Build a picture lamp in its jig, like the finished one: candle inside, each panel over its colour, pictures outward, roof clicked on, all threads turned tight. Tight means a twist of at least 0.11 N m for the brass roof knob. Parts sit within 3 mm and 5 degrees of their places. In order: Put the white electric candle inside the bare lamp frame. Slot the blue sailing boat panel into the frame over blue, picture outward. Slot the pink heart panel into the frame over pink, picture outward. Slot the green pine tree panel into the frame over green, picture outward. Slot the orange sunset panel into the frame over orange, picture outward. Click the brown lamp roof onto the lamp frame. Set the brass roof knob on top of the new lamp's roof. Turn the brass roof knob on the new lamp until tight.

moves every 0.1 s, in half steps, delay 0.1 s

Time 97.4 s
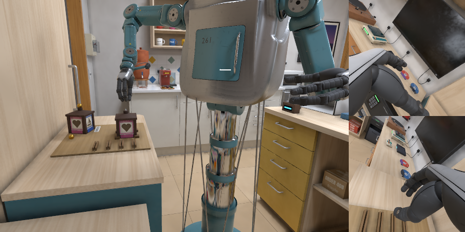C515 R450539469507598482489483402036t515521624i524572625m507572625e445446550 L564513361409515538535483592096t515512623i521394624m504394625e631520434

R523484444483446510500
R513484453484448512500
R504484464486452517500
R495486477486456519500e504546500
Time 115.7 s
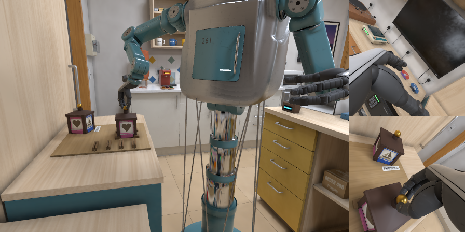C515 R440554502499600499429500570016t515532624i524563625m506562624e444471545 L564513361409515538535483592096t515512623i521394624m504394625e631520434

R498504500500542500500t502511497
R498504500500566500500t503512496i499493498m500495498
R498504500500590500500
R498504500500606498500
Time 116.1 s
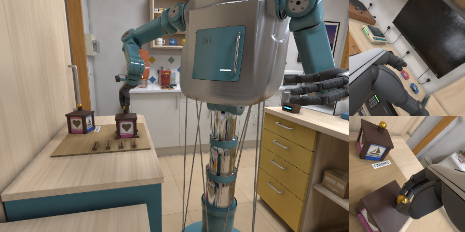C515 R440555502499600500459500591016t514531624i524562625m506562624e443475541 L564513361409515538535483592096t515512623i521394624m504394625e631520434

R498504500498612498500
R500504500498614500500t504515496i499493498
R500504500500614500500t504516496i499492498m500494498
R498504500500614498500
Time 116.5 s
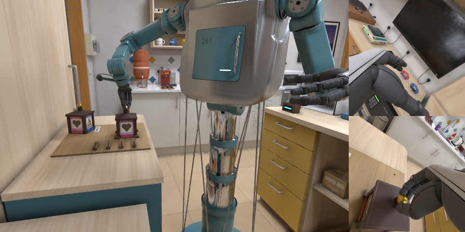C515 R439555502499600499537501593016t514531624i524562625m506562624e443476540 L564513361409515538535483592096t515512623i521394624m504394625e631520434

R498504500498614498500
R498504500498614500500t504513496i498493498
R500504500500614500500t504510497i498494498m499496498
R500504500500612500500t503508498i499495499m499497499
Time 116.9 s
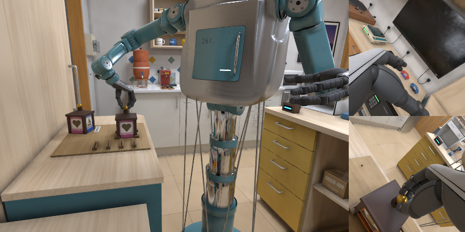C515 R439555502499600500589501545016t514532624i524562625m507562624e443472543 L564513361409515538535483592096t515512623i521394624m504394625e631520434

R500504500498612500500t503508498i499496499
R500504500498614500500i499495499
R500504500498614498500
R500504502498600500500t502509498m500499500
